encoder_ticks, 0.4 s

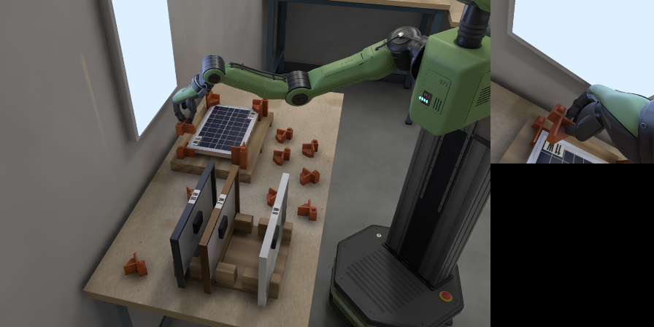R joints 55 31 58 -85 29, 652 -505 162, -2 1 -100, 63 -77 -2, 2, tips 16 38 124, 25 54 125, 5 55 125, -10 43 55. Torso joints 642. Base. Camera 1101 624 972, -39 -66 -64, -86 52 0
2673,2400,2707,1082,2382,2,16,38,124,25,54,125,5,55,125,-10,43,55,642,0,0,2048

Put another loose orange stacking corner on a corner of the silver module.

2692,2390,2667,1130,2342,0,19,59,115,22,42,121,5,46,121,-10,43,55,642,0,0,2048
